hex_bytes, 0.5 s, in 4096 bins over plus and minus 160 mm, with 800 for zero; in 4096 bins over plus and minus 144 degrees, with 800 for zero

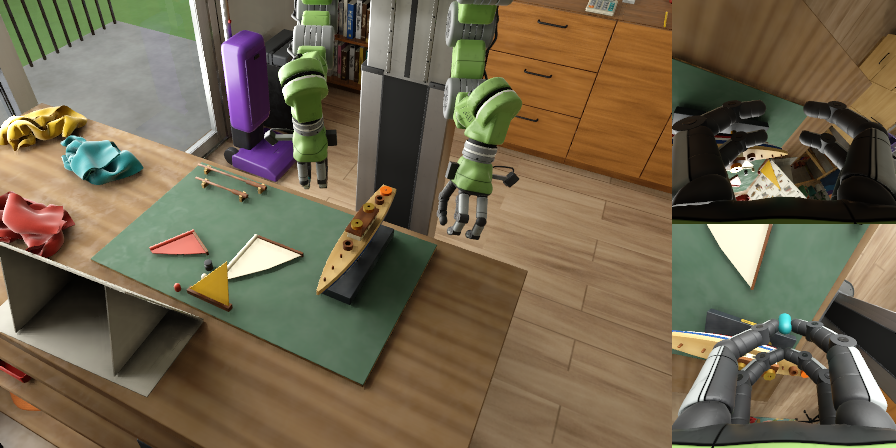R -38 734 909, 7 99 13, 2 -13 99, 9, tips 19 -11 147, 18 14 147, -18 5 144, -18 -6 144. L 239 735 752, -20 90 -38, 9 -37 -92, 37, tips 19 27 131, 18 -26 131, -18 -26 131, -18 26 131. Base. Camera 935, 1 69 72, 100 -1 0

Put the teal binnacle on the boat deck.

22485390E7EF7B45EDFFF800800800800800800800800800800800800804802802800800800B5D800800800800800800800800800800800800800800800
